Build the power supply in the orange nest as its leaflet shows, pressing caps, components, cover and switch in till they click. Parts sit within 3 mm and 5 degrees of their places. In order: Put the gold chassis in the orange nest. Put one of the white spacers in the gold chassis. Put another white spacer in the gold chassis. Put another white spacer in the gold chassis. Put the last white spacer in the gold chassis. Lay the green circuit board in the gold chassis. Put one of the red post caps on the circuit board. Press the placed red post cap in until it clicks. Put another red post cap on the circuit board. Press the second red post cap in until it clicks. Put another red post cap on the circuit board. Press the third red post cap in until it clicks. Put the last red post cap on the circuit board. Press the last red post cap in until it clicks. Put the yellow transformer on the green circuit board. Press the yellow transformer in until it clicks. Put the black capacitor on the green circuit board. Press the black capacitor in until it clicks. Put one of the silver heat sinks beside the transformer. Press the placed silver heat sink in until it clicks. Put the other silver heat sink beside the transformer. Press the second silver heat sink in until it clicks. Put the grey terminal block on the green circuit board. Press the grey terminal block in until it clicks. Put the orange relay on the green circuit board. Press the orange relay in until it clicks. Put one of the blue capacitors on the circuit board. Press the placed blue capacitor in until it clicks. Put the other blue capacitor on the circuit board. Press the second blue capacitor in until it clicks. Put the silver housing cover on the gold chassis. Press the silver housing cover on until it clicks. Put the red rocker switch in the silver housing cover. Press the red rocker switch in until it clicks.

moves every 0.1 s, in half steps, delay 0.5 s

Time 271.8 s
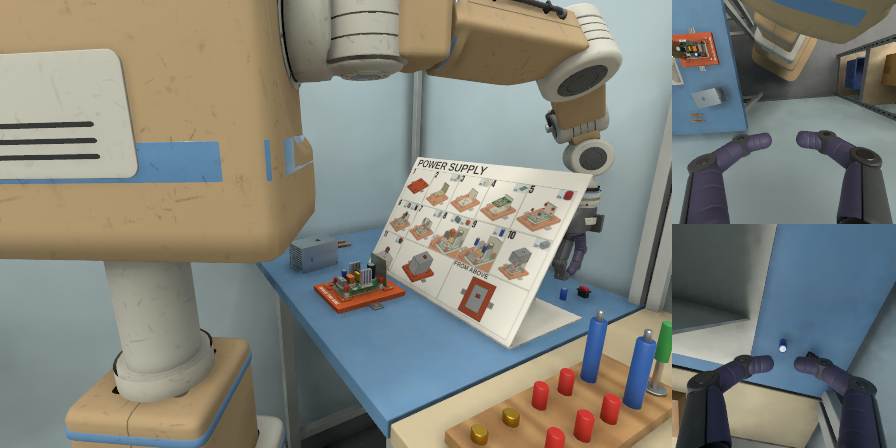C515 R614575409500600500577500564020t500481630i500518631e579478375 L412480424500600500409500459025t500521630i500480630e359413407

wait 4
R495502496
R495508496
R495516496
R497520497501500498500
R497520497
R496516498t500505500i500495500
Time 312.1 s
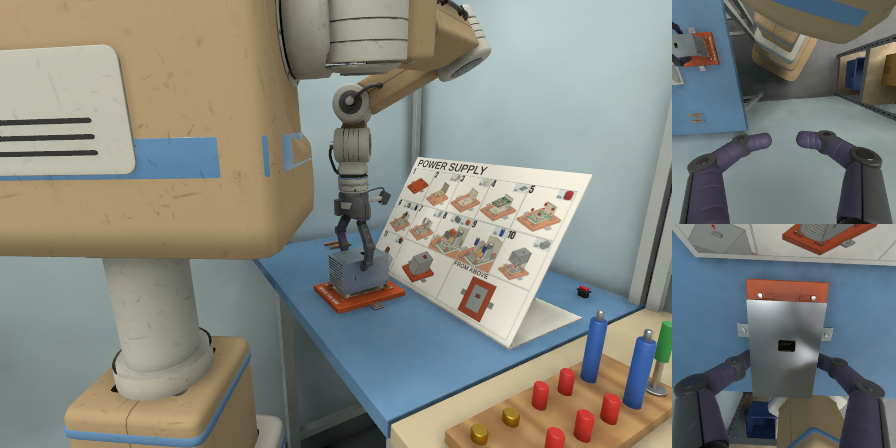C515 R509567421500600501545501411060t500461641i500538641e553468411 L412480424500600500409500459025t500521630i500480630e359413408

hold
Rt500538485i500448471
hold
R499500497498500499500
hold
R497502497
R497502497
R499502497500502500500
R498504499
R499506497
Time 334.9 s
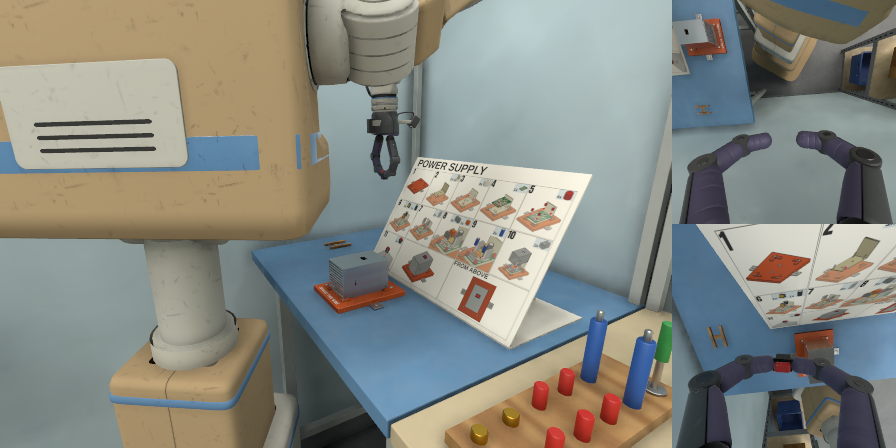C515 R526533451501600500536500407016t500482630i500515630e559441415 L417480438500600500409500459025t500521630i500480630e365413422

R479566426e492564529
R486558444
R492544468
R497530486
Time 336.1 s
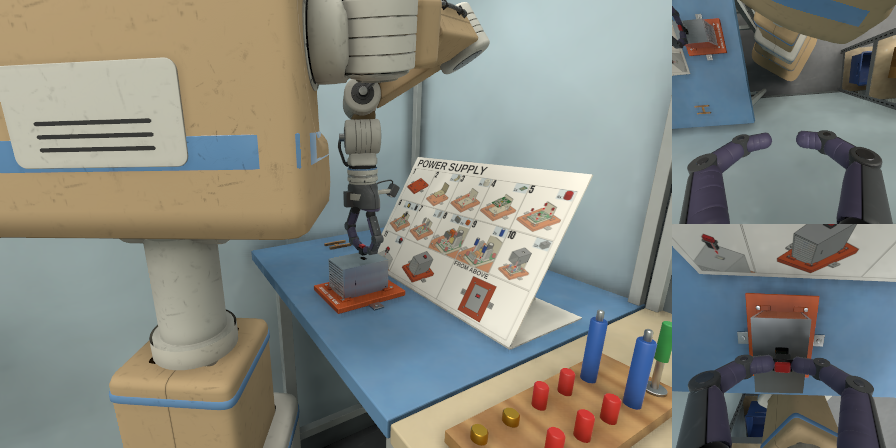C515 R514563422500600500544500410016t500482630i500515630e557463425 L417480438500600500409500459025t500521630i500480630e365413422

hold
hold
R499498497
hold
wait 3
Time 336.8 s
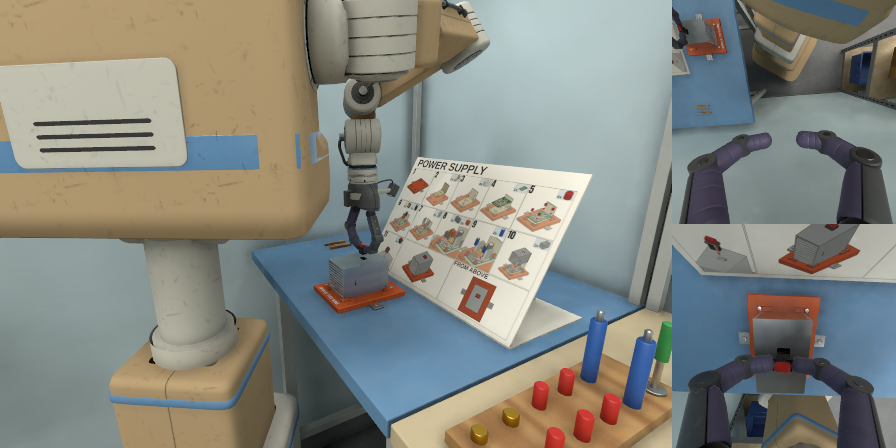C515 R514563422500600500544500410016t500482630i500515630e557462425 L417480438500600500409500459025t500521630i500480630e365413422

Ri500493497
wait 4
R499504497500498500500
R501510498500496500500e504516500
R501510498500496500500e505526498
R499506497e505524498
R497504497
R498504499
R499506497
R499506497
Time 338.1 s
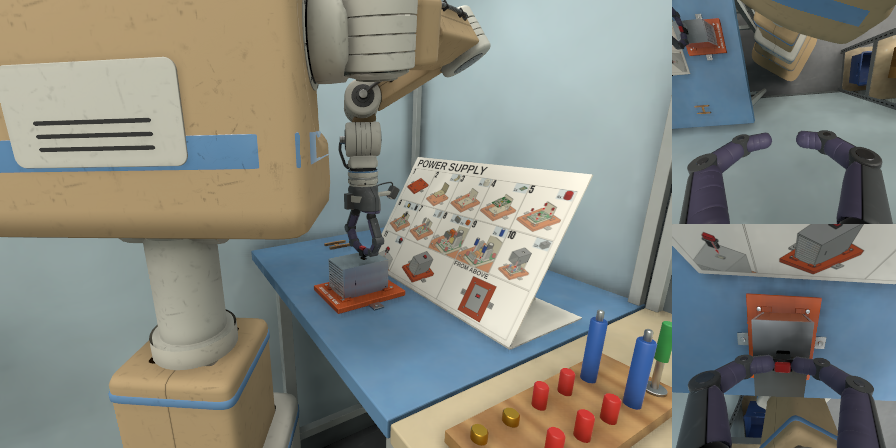C515 R514565422500600500546500411016t500482630i500515630e558464425 L417480438500600500409500459025t500521630i500480630e365413422

hold
hold
hold
Rt500502499i500497499
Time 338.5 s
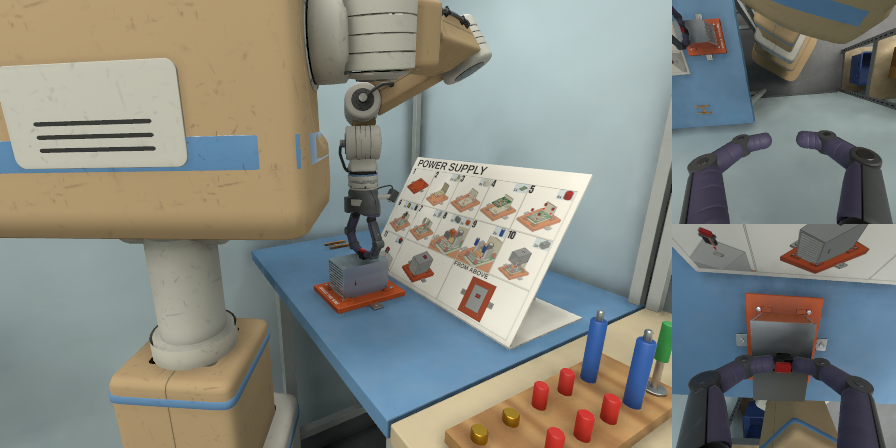C515 R514567422500600499547500412016t500482630i500515630e558468425 L417480438500600500409500459025t500521630i500480630e365413422

R498496499t500500499i500499500
Rt500498500i500502500
R499494497t500496500i500504500
R499488497t500496500
R499480497
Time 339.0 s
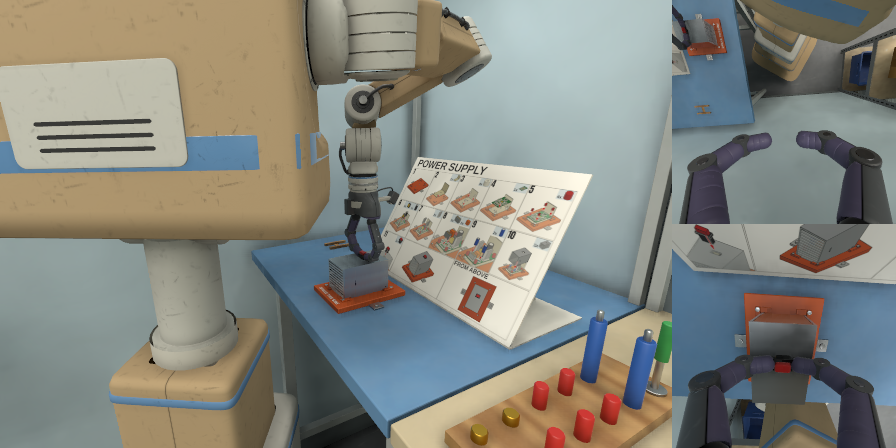C515 R514567422500600500547500411016t500482630i500515630e558468425 L417480438500600500409500459025t500521630i500480630e365413422

R498480499t500499500i500503500
R496484498t500507500i500495500
R496492498i500495500
hold
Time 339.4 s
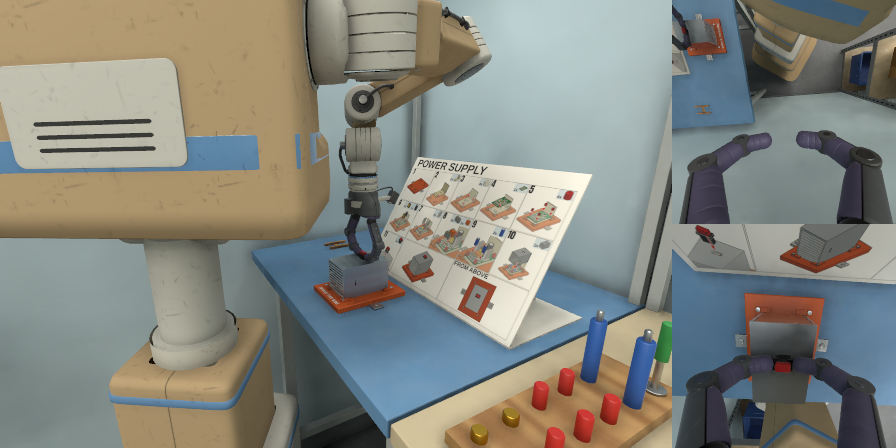C515 R514567422500600500547500411022t500479630i500518630e559467425 L417480438500600500409500459025t500521630i500480630e365413422

R499500497t500503500i500495500
Rt500502500i500495500
Rt500502500
Rt500503500i500495500
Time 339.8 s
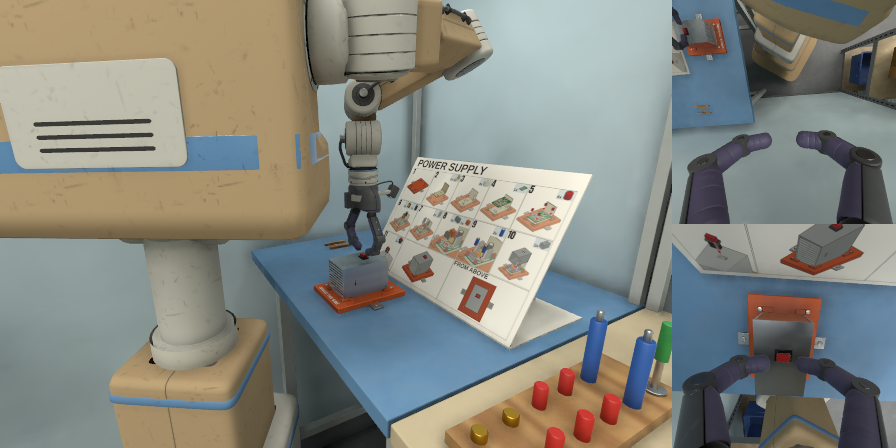C515 R514564423500600500547500411021t500481630i500518630e559465424 L417480438500600500409500459025t500521630i500480630e365413422

Rt500504500i500495500
Rt500504500i500495500
Rt500504500i500495500
Rt500504500
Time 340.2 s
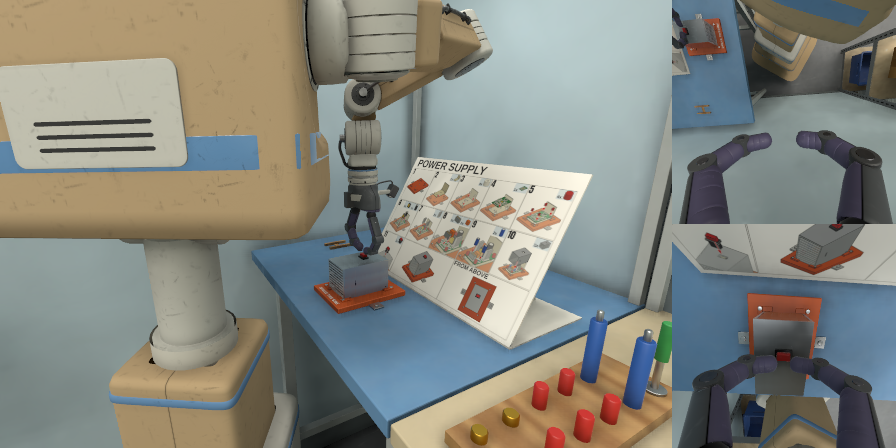C515 R514564422500600500547499411011t500485630i500513630e559465424 L417480438500600500409500459025t500521630i500480630e365413422

Rt500504500
Rt500504500
Rt500501499i500497498
R499502497t500501498i500495497
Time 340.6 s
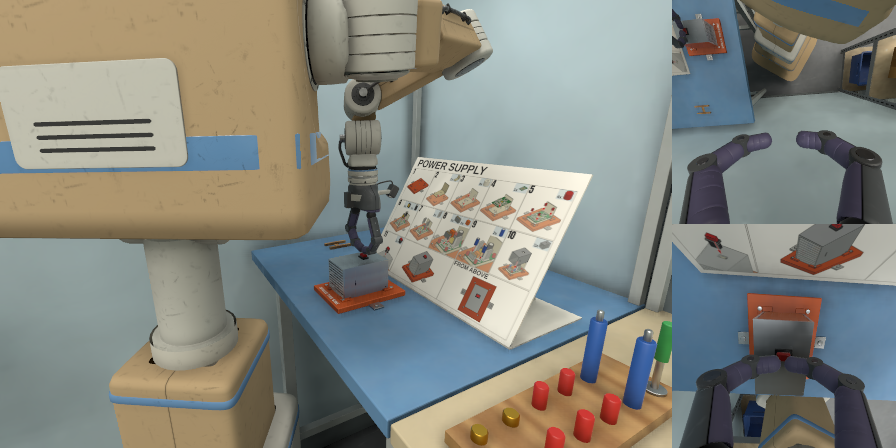C515 R514564422500600500547500411001t500489630i500507630e559465424 L417480438500600500409500459025t500521630i500480630e365413422

R499506497t500501498
R499510497i500495498
R499512497
R499516497t500511493i500482488
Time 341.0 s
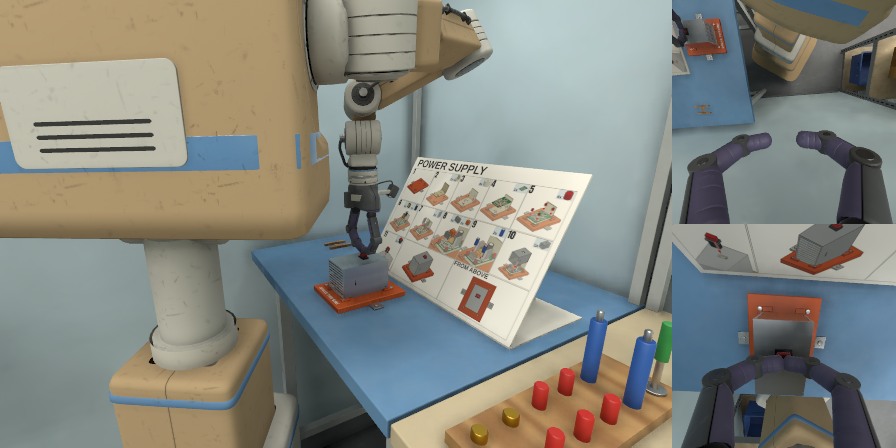C515 R514564422500600500547500411000t500493631i500506631e559465424 L417480438500600500409500459025t500521630i500480630e365413422

R500520496t500520485i500471475
R500520496500500500500t500525480i500466465
R500522494t500524482i500466468
hold
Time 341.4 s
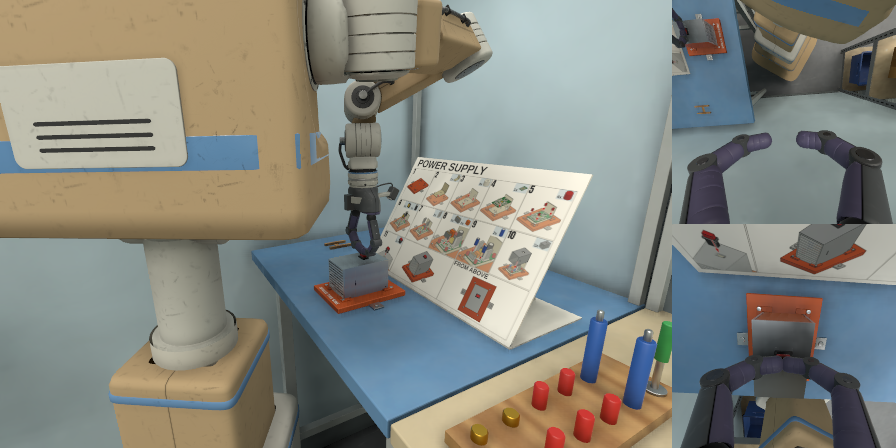C515 R514565422500600500547500411000t500492629i500504629e559467424 L417480438500600500409500459025t500521630i500480630e365413422

hold
R500524494
hold
R501498498500500500500
hold
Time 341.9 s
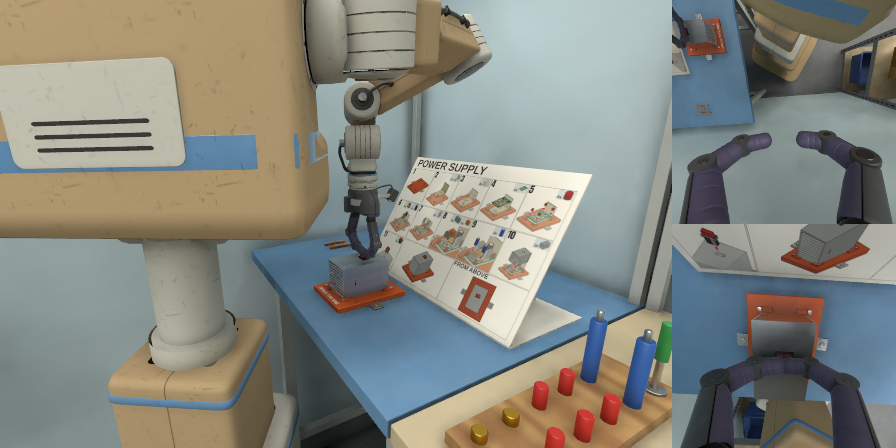C515 R514566423500600500547500412000t500493626i500504627e559468424 L417480438500600500409500459025t500521630i500480630e365413422

Rt500523480i500466465
hold
hold
R500496494
R500486494t500520483i500470471
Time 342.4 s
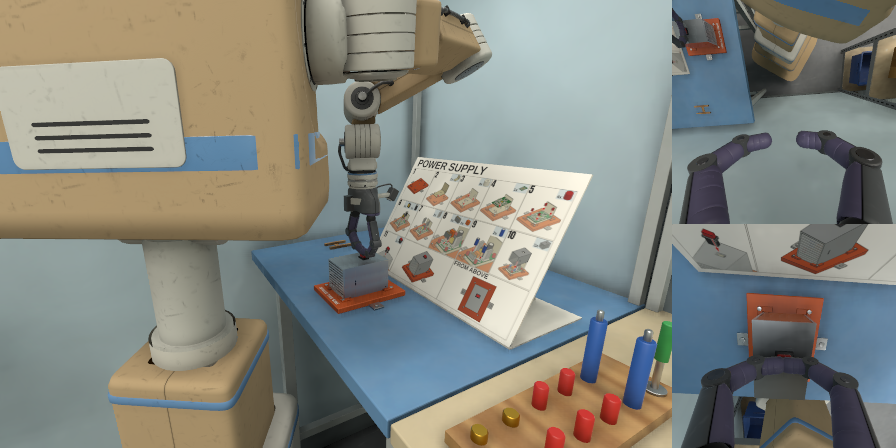C515 R514566423500600500547500412000t500494628i500504629e559467424 L417480438500600500409500459025t500521630i500480630e365413422

R500472496t500505495i500489490
R499464497t500489501i500510500
R499468497500500500500t500486502i500516502
R499476497i500516502
